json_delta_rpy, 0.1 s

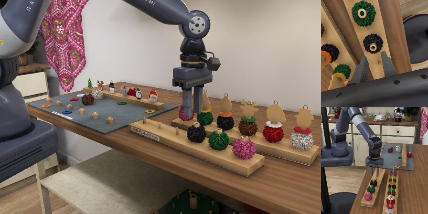R 319 -435 111, -1 1 -100, -95 33 1, 30. Base. Camera -386 -686 348, 86 42 -29, 43 -90 -3

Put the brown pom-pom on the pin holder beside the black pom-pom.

{"arm": {"position": {"x": 8.4, "y": 21.2, "z": 1.8}, "rotation": {"roll": 0.0, "pitch": 0.0, "yaw": 1.1}}}
